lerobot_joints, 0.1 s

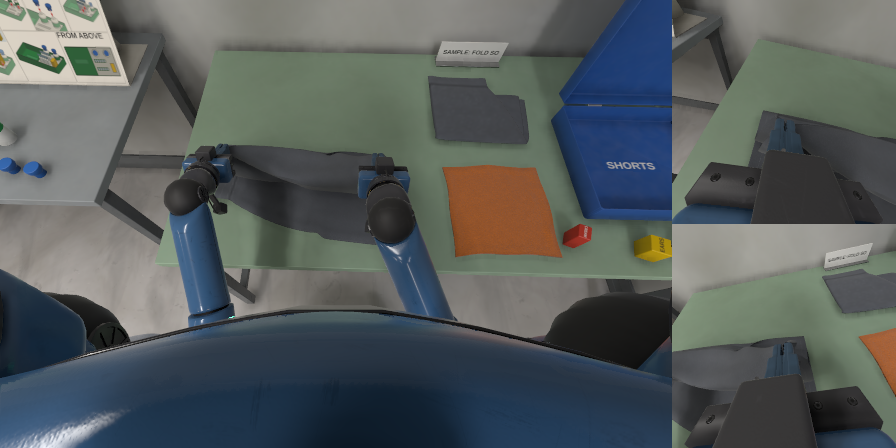R joints -30 -10 136 -28 -72 26, 492 -93 185, 87 -2 -49, -2 -100 0, 3. L joints 13 -7 122 15 -56 -15, 564 281 127, 87 -1 -49, -1 -100 0, 3. Torso joints 616. Base. Head 0 66. Camera 90 0 739, 41 0 -91, 0 -100 0
{"right_j1.pos": -30.2, "right_j2.pos": -10.2, "right_j3.pos": 136.4, "right_j4.pos": -28.5, "right_j5.pos": -71.6, "right_j6.pos": 26.4, "right_grip.pos": 3, "left_j1.pos": 13.2, "left_j2.pos": -6.8, "left_j3.pos": 121.8, "left_j4.pos": 14.7, "left_j5.pos": -55.7, "left_j6.pos": -15.5, "left_grip.pos": 3, "t1.pos": 616.2, "forward.pos": 0.0, "left.pos": 0.0, "turn_left.pos": 0.0, "pan.pos": 0.0, "tilt.pos": 65.8}

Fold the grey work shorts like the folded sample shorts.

{"right_j1.pos": -27.8, "right_j2.pos": -5.8, "right_j3.pos": 134.9, "right_j4.pos": -28.0, "right_j5.pos": -69.5, "right_j6.pos": 23.5, "right_grip.pos": 4, "left_j1.pos": 12.6, "left_j2.pos": -5.6, "left_j3.pos": 120.2, "left_j4.pos": 15.6, "left_j5.pos": -50.8, "left_j6.pos": -15.9, "left_grip.pos": 0, "t1.pos": 616.2, "forward.pos": 0.2, "left.pos": 0.0, "turn_left.pos": 0.0, "pan.pos": 0.1, "tilt.pos": 65.7}
